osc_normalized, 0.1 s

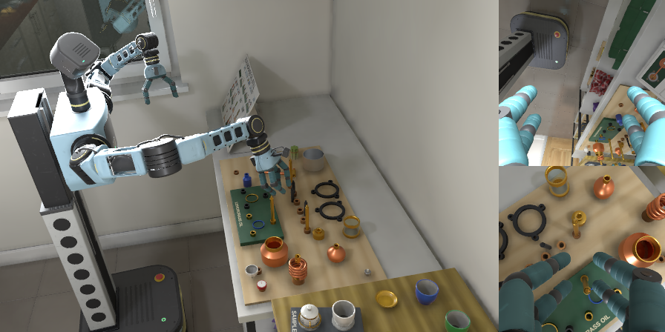R 623 -320 178, 31 -30 -90, -65 -76 3, 23, tips 19 -20 131, 19 20 131, -19 20 131, -19 -20 131. L 307 300 258, 5 -34 -94, 99 16 0, 99, tips 19 58 131, 19 -57 131, -19 -57 131, -19 57 131. Base. Camera 329 -1493 1110, 14 81 -57, 97 -22 -8

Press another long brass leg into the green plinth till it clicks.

[0.065, -0.046, -0.048, 0.020, 0.023, 0.095, 0.58, 0.000, 0.000, 0.000, 0.000, 0.000, 0.000, 0.000, 0.000, 0.000, 0.000, 0.000, 0.000, 0.000, 0.000, 0.000, 0.000, 0.000, 0.000, -0.78, 0.000, 0.000, 0.000, 0.000, 0.000, 0.000, 0.000, 0.000, 0.000, 0.000, 0.000, 0.000, 0.000, 0.000, 0.000]
